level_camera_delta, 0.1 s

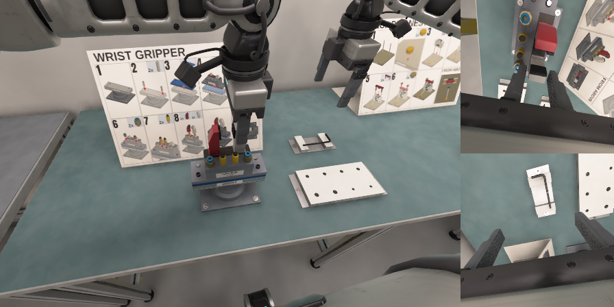R 252 257 432, 0 100 0, 16 0 -99, 110. L 19 258 278, 0 100 1, -16 -1 99, 33. Base. Head -13 50. Camera 1308, 0 76 65, 100 0 0

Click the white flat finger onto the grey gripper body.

R500500500 L500495499500500500500 B500500500
